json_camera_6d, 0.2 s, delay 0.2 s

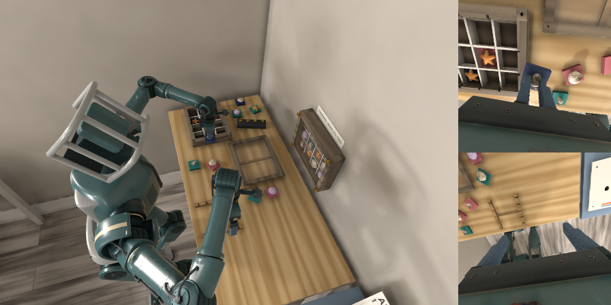R -4 203 935, 0 62 78, 28 75 -60, 110. L -97 -87 1444, -2 58 81, 13 81 -58, 16. Base. Camera 1180, 0 -62 -78
{"right": {"position": [-0.004, 0.203, 0.935], "rotation": [0.960, -0.218, 0.174, 0.278, 0.753, -0.596], "gripper": 0.110}, "left": {"position": [-0.097, -0.087, 1.444], "rotation": [0.992, -0.091, 0.087, 0.125, 0.808, -0.576], "gripper": 0.016}, "base": [0.000, 0.000, 0.000]}

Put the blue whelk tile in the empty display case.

{"right": {"position": [-0.003, 0.203, 0.935], "rotation": [0.960, -0.217, 0.174, 0.278, 0.753, -0.596], "gripper": 0.110}, "left": {"position": [-0.070, -0.170, 1.510], "rotation": [0.954, -0.242, 0.180, 0.301, 0.795, -0.527], "gripper": 0.009}, "base": [0.000, 0.000, 0.000]}
